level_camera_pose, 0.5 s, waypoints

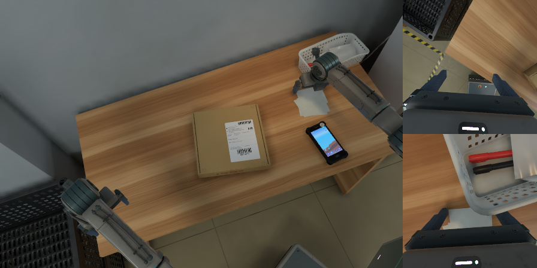R 335 1140 768, -4 97 22, 98 0 18, 110. L -357 949 220, 0 100 0, 67 0 74, 110. Camera 1904, -8 89 45, 100 9 0
R584785442496597522598500518110 L411737305500600500567500574110

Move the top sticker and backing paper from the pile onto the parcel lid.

R585785437497598517598500518110
